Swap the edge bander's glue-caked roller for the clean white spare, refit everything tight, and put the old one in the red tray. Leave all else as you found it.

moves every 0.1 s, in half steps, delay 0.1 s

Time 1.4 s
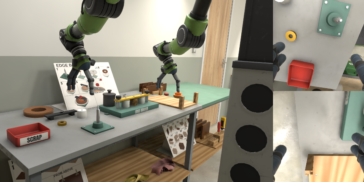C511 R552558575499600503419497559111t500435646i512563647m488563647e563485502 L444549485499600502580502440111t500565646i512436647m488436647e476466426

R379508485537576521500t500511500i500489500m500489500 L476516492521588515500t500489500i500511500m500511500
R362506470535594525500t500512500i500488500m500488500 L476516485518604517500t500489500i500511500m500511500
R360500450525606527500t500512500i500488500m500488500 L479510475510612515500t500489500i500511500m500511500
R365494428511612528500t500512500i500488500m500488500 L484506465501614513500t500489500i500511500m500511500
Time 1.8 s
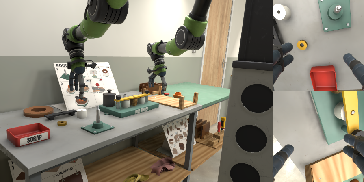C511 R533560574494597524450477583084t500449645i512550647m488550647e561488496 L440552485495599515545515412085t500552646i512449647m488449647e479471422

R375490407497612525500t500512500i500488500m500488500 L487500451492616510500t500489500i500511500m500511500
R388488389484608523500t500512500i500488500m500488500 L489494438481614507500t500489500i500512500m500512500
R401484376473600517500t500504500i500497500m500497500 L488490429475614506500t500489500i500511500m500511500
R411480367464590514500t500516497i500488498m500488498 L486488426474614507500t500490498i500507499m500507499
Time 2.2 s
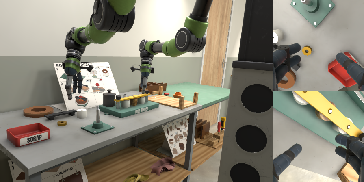C511 R514558560498596527508474596055t500463645i512536647m488536647e560490488 L437552478499599512483512402058t500538646i512463647m488463647e485478416

R417478363460586512500t500503500i500498500m500498500 L483492430478614507500t500497500i500503500m500503500
R416476366460584509500t500515497i500487498m500487498 L480494436484616505500t500491498i500507499m500507499
R408480372469588508500t500497501i500501501m500501501 L479498445491618504500t500482495i500515497m500515497
R395482382478594507500 L479502449495618503500t500501500i500500501m500500501
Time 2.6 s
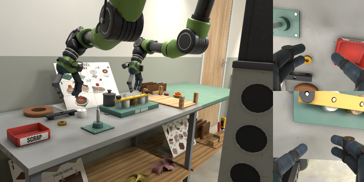C511 R500555539501600508553493584035t500475644i512527645m488527645e561492481 L434551468501600502429502430040t500528644i512471646m488471646e491485407

R383486390487600506500i500504501m500504501 L479504452498618504500t500508502i500495501m500495501
R375488395493606504500 L477504453499618503500
R374490401498606504500 L478502455501616502500
R376490404499604503500 L477502458501614502500
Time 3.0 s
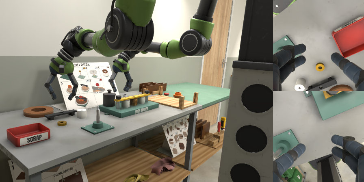C511 R482554522502600500589498545045t500468645i512530647m488530647e562494474 L431552460501600500401501487044t500531645i512470647m488470647e497491394

R390490419500590504500 L481502463502598503500
R413492435502570506500 L484500472502576503500
R441494457502546506500 L490500480502550503500
hold
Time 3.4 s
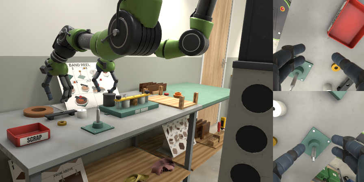C511 R466553510501600500600499499045t500468645i512530647m488530647e560494470 L428552455500600500407501538046t500532645i512469647m488469647e501493384

hold
R498498497501504502500
hold
hold
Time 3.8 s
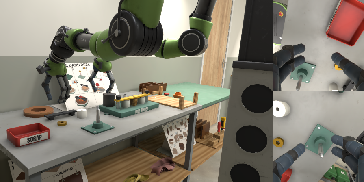C511 R463552508500600500600500492045t500468645i512530647m488530647e559494469 L427553454500600500411500545046t500532645i512469647m488469647e502494382

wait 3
R503498498 L503498498
hold
hold
L503498498
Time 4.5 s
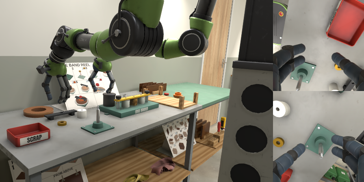C511 R463552508500600500600500492045t500468645i512530647m488530647e559494469 L427552454500600500411500545046t500532645i512469647m488469647e502494382

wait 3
B500497499
B501490498
B503481496
B504471494
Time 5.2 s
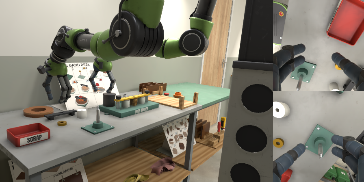C511 R464552509500600500600500491045t500468645i512530647m488530647e560494470 L428553455500600501411500545046t500532645i512469647m488469647e503494384

B505461491
R507500507 B506453489
B507447488
B508442487
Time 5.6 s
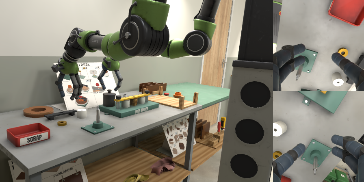C511 R474552526500600500599500489045t500468645i512530647m488530647e568494484 L436552473500600500412500547046t500532645i512469647m488469647e509494399

B508438486
B508436485
B508435485
B508436486
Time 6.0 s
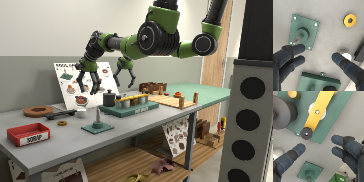C511 R490552553500600500599500485045t500468645i512530647m488530647e583494507 L451553501500600500414500551046t500532645i512469647m488469647e521494424

B508438486
B508443487
B507448488
B506455490
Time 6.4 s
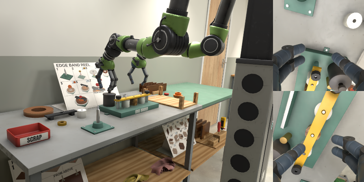C511 R509552580500600500598500481045t500468645i512530647m488530647e600494530 L468552530500600500416500554046t500532645i512469647m488469647e533494450

B505463492
B504472494
B503481495
hold
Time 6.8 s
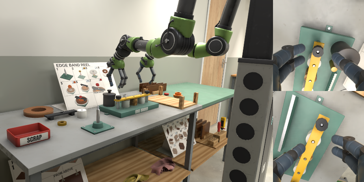C511 R521552596499600500598500478045t500468645i512530647m488530647e610494544 L478552547500600500417500556046t500532645i512469647m488469647e542494465

hold
hold
hold
hold
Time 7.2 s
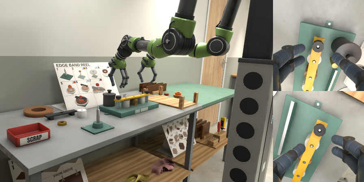C511 R522552597500600500598500478045t500468645i512530647m488530647e611494545 L479552549500600500418500557046t500532645i512469647m488469647e543494467

hold
R506508506 L506506506
R507518507500502500500 L507516507500502500500
R508534509500504500500 L508534509500504500500
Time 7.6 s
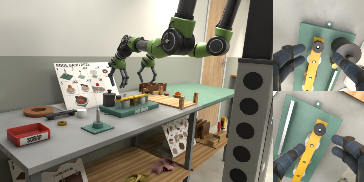C511 R522552598500600500598500478045t500468645i512530647m488530647e611494545 L479553549500600500418500557046t500532645i512469647m488469647e543494467

R509548511500506500500 L508548512500506500500
R508558512 L508558512500506500500
R508562509500504500500 L507560510
R506558506 L506556506
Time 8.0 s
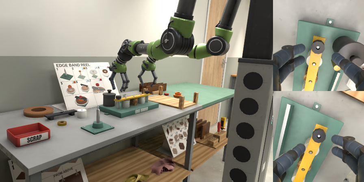C511 R523559600500600500597500476045t500468645i512530647m488530647e611494546 L480559551500600500419500559046t500532645i512469647m488469647e542493469

R504550502 L504546502
R503534501 L502534499
R502522499 L502522499
hold
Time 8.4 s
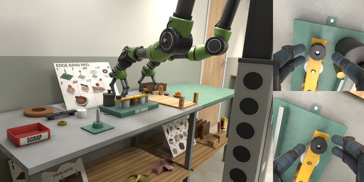C511 R524568601500600500597500475045t500468645i512530647m488530647e610493547 L481567552500600500420500559046t500532645i512469647m488469647e541493471

hold
hold
hold
R500500496t500504500i500496500m500496500 L500500496t500496500i500504500m500504500
R498498494t500512500i500488500m500488500 L500500493t500488500i500512500m500512500
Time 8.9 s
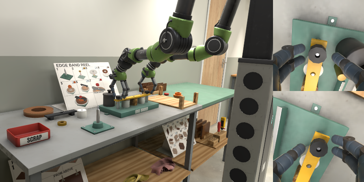C511 R524569601500600500597500475045t500468645i512530647m488530647e610493547 L481569552500600500420500559046t500532645i512469647m488469647e541493471

R497498492i500488500m500488500 Lt500488500i500512500m500512500
R498498494500498500500t500508500i500492500m500492500 Li500508500m500508500
Rt500508497i500494498m500494498 L500498496500498500500t500492497i500506498m500506498
R501498497500496500500t500519491i500485494m500485494 L501500497500496500500t500481492i500513495m500513495
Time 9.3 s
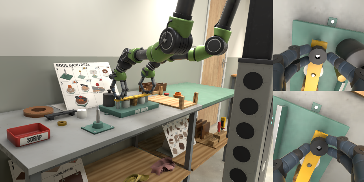C511 R523569600500600500597500475025t500479646i512520647m488521647e610493547 L480569551500600500420500559025t500522646i512480647m488480647e541493471

R502498499500496500500t500530484i500476489m500476489 L501500497500494500500t500470484i500522490m500522490
R502498499500488500500t500530484i500476489m500476489 L501498497500490500500t500469483i500523490m500524489
R502496496500462500500t500530484i500475489m500475489 L502496496500464500500t500469484i500524490m500526489
R502496496500428500500 L502496496500430500500
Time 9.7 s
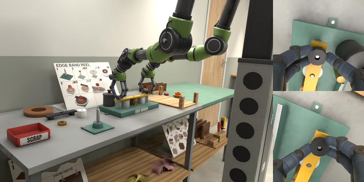C511 R523569600500600500597500478020t500481644i512519646m488519646e609493547 L480569551500600500418500557021t500519644i512482645m488481646e541493471

R504496495500392500500 L502496496500392500500
R504496495500364500500m500476490 L502496496498364501500
R502496496499348503500 L502496496499346503500
R502496496498340504500 L502496496498338504500
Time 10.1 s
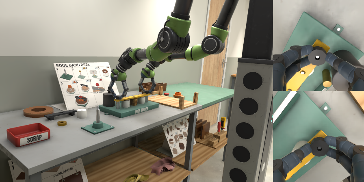C511 R523569600502600501597498525020t500481644i512518646m488518645e606492552 L480569551502600500401502514020t500519644i512482645m488481646e539492476

R503496498497336502500 L502496496498336504500
R503496498496336500500 L503496498497336502500
R503496498497336499500 L503496498497336502500
R503496498497336499500 L503496498497336499500
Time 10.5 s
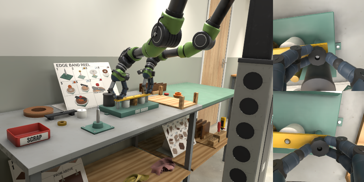C511 R523569599500600502543498590020t500481644i512518646m488518646e594486562 L480569551501600502426502433020t500519644i512482645m488481646e533486490

R503496498496336498500 L503496498497336499500
R503496498498336497500 L503496498497336499500
R502496499498336497500 L502496499496336498500
R502494499498336497500 L502496499498334497500
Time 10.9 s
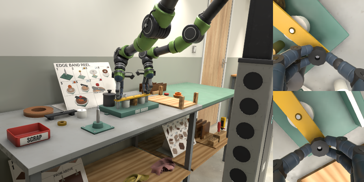C511 R524569600499600501458498591020t500482644i512518646m488518646e581477569 L481569551499600502505502400020t500519644i512482645m488481646e522476501

R502496499500334496500 L502496499498334497500
R502496499501334497500 L502496499501334497500
R502496499501334497500 L502496499501336497500
R502496499502336499500 L502496499501336497500
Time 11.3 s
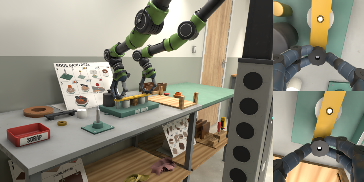C511 R524569600499600500403499524020t500481644i512518646m488518646e575475565 L481569551499600500581501441020t500519644i512483645m488481646e515473501

R501496497503336498500 L500496500501336497500
R501496497503336498500 L500496500503334498500
R501496497503334498500 L499496498503334498500
R501496497504334500500 L499496498504334500500
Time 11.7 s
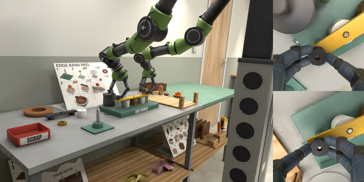C511 R524569600499600498419498441020t500481644i512518646m488518646e584483556 L481569551499600499597502525020t500519644i512482645m488481646e520482488

R501496497504334500500 L499496498504334500500
R500496496506336501500 L501496497504336500500
R501496494504344502500 L500496496504344500500
R501496494504354502500 L500496496504354500500
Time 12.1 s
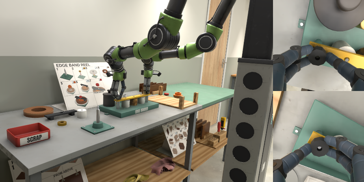C511 R524569600501600498495498400020t500481644i512518646m488518646e598490548 L481569552499600498542502591020t500519644i512482645m488481646e531490476

R501496497504384502500 L501496497506384501500
R501496497505426504500 L501496497504426502500
L501496497504464502500
hold
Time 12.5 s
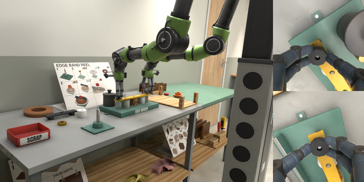C511 R523569600501600499559499419020t500481644i512518646m488518646e607493546 L480569552501600499476501597020t500519644i512483645m488481646e539493470

hold
hold
hold
R502496496500504500500t500516494i500487496m500487496 L502498496501504502500t500484494i500512496m500514495
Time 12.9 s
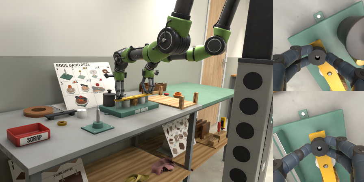C511 R523569600500600500564500423020t500481644i512518646m488518646e608493545 L480569552500600500470500596020t500519644i512482645m488481646e539493469

R504496495500512500500t500499500i500499500m500499500 L502498496501512502500t500501500i500501500m500501500
R504494495500540500500t500499500i500501500m500501500 L504494495500540500500t500501500i500499500m500499500
R502492496500572500500t500498500i500503500m500503500 L502492496500572500500t500502500i500497500m500497500
R502492496500610500500t500499500i500504500m500504500 L502492496500608500500t500501500i500496500m500496500
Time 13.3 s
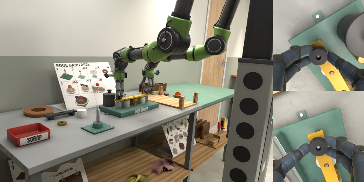C511 R524569600500600500555500416025t500477645i512519646m488519646e608493545 L481569551500600499481501598025t500523645i512481646m488480646e539493469

R502494499502636499500t500497500i500507500m500506500 L502494499502636499500t500503499i500493500m500494500
R503496501503652501500t500495500m500506500 L502496499502652499500t500504500m500495500
R501496502504660500500t500495500 L501496502503660498500t500505500i500495500m500496500
R501496502503662498500i500502500 L501496502503664498500t500502501
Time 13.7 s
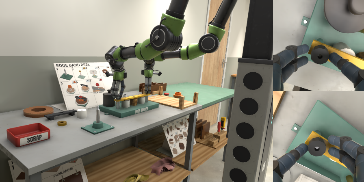C511 R524569599500600499486499401036t500472645i512525646m488525646e600491548 L481569551499600499550502587036t500528645i512475646m488474646e532491475

R499496503502664499500t500500501 L501494502501664497500i500498501
R501496502501664497500 L501494502499664498500
R503496501501664497500 L503494501498662497500
R504494500499664498500i500501501 L504494500498662497500
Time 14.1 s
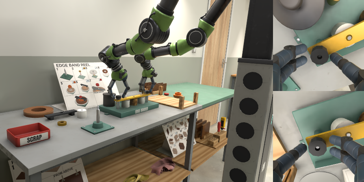C511 R523569600499600500415499448039t500471646i512527646m488527646e585484555 L480569551498600501599502516039t500529646i512472647m488473646e521483487

R505494497499662498500 L505494497496664498500
R505494497497664499500m500501500 L505494497497664499500
R505494497497664499500 L505494497496664500500
R503494498496664500500 L504494495497664502500
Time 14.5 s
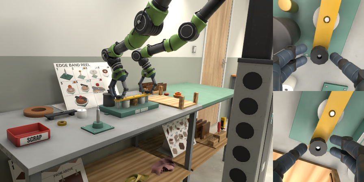C511 R523569600499600502406499533039t500471646i512528647m488527646e576476564 L480569551500600502575501434039t500529646i512472647m488473646e515474500

R503496498496664500500 L502494496497664502500
R502496499497664502500 L502496496497664502500
R502498496497664502500 L501496497498664504500
R501496497498664504500 L501498494498664504500
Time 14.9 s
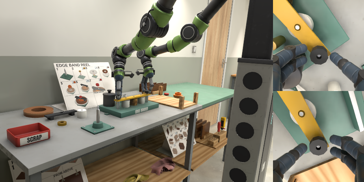C511 R524568600501600502466499594039t500471646i512528647m488528646e580477568 L481568551501600501496502400039t500529646i512472647m488473646e522476501

R500496496498664504500 L500496496499664506500
R500496496499666506500 L500496496499666506500
R500496496499666506500 L498496497500666504500
R500498496500666504500 L498498497500666504500
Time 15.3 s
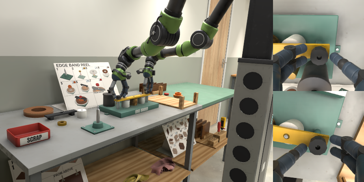C511 R524568600502600501551498586039t500471646i512528647m488528646e594486562 L481568551502600500420502440039t500529646i512472647m488473646e532485491

R498500497500664504500 L496500498503664505500
R496502498502654506500 L497502499503654505500
R494502499503644508500 L496502500506644506500
R494500499504616507500 L494498502506616506500
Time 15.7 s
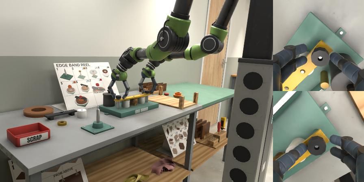C511 R524569600503600499599497517039t500471646i512528647m488528646e605492552 L481569551503600498402503522039t500529646i512472647m488473646e539491477

R493498500504574507500 L494496502506574506500
R496496500 L495496503
hold
hold
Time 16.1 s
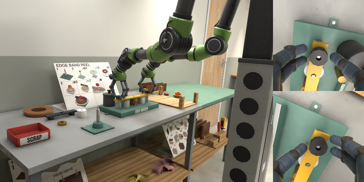C511 R524569600501600500597499476039t500471646i512528647m488528646e609493547 L480569551500600500419501559039t500529646i512472647m488473646e541493471

hold
hold
Rt500509500i500491500m500492501 Lt500491500i500509500m500508501
R499498498500498500500t500512500i500488500m500489501 Lt500488500i500512500m500511501
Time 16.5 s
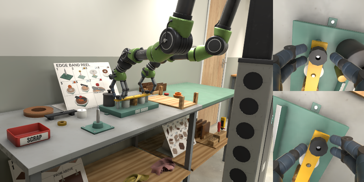C511 R524569600500600500597500475039t500472646i512527647m488527646e610493547 L480569551500600500420500560038t500528646i512472647m488473646e541493470

R499498498500496500500t500503499i500496499m500496500 L500498500500496500500t500497500i500502500m500501500
R499498498500488500500t500509497i500493498m500494498 L502498499500488500500t500492497i500506498m500505498
R502498499500462500500t500520491i500485494m500487494 L502498499500460500500t500480491i500514494m500515494
R502498499500428500500t500531484i500476489m500478490 L502498496500428500500t500470484i500524490m500524490
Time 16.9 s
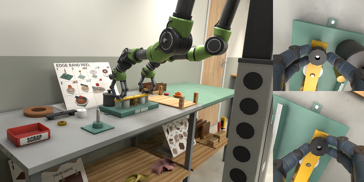C511 R523569600500600500598500479023t500479645i512520647m488520646e610493547 L480569551500600500418500557024t500521645i512481646m488479646e541493471

R503498498500392500500t500531483i500475489m500477490 L502498496500392500500t500470484i500522490m500524490
R503496498498364501500i500474489 L502496496500364500500t500469483i500523490m500525489
R503496498498346501500t500530484 L503496498498346501500
R503496498497338502500 L503496498498338504500t500470484
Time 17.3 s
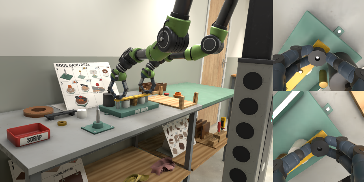C511 R523569600502600501594498535020t500482644i512519646m488518645e606492551 L480569551502600501400502503020t500519644i512483645m488481646e539492476

R503496498497336502500 L503496498498336504500
R503496498496336500500 L502496499497336502500
R502496499497336499500 L502496499497336502500
R502494499497336499500 L502496499497336499500
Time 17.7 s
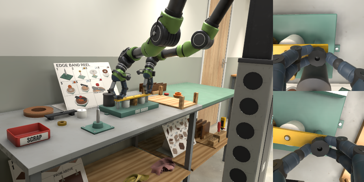C511 R524569599500600502533498594020t500482644i512519646m488518645e594486562 L481569551500600502434502425020t500519644i512483645m488481646e533486490

R502494499496336498500 L502496499497336499500
R502494499498336497500 L502496499496336498500
R502494499498336497500 L502496499498336497500
R502494499498336497500 L502494499498336497500
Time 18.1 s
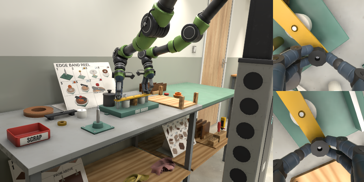C511 R524569600499600501448498585020t500482644i512519646m488518645e581477569 L481569551499600501516501401020t500519644i512483645m488481646e522476502

R502494499500334496500 L502494499499336498500
R501494497501334497500 L502496499499336498500
R501496497501334497500 L499496498501334497500
R501496497501336497500 L499496498502334496500
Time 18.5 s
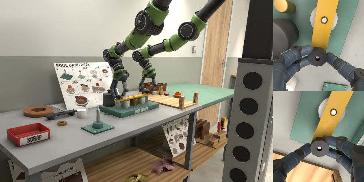C511 R524569600498600500401498513020t500482644i512519646m488518645e575475565 L481569551498600500586501450020t500519644i512483645m488481646e516474500

R501496497503336498500 L499496498502334496500
R501496497503336498500 L499496498503336498500
R501496497503334498500 L499496498503336498500
R500496496504334500500 L501496497503334498500
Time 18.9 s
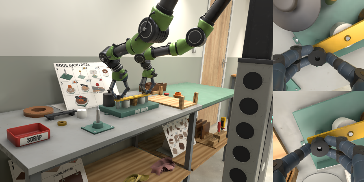C511 R524569600499600498426498432020t500481644i512518646m488518645e584483556 L481569552499600499594502535020t500519644i512483645m488481646e520482488

R500496496504334500500 L501496497503334498500
R501496494506336501500 L500496496504336500500
R501496494504344502500 L500496496504344500500
R501496494504354502500 L501496494504354502500
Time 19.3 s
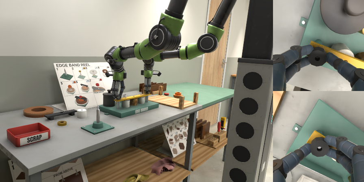C511 R523569600501600498506498400020t500481644i512518646m488518645e598490548 L480569552500600498532502595020t500519644i512483645m488481646e531490476

R502494496504384502500 L501496497506384501500
R502494496505426504500 L503496498507426503500
hold
hold
